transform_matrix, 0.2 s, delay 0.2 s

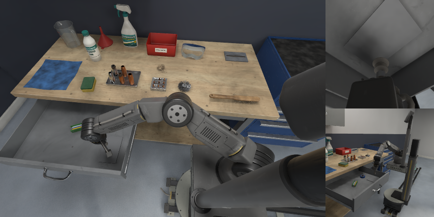R 142 621 86, 7 6 -100, 85 -53 2, 40. Base. Camera -101 308 810, 56 5 -83, 9 -100 0
matrix: 0.529 0.846 0.065 0.142 0.844 -0.533 0.064 0.621 0.089 0.021 -0.996 0.086; gripper: 0.040
base: 0.000 0.000 0.000

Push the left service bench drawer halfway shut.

matrix: 0.481 0.846 0.232 0.105 0.822 -0.527 0.218 0.637 0.306 0.086 -0.948 0.148
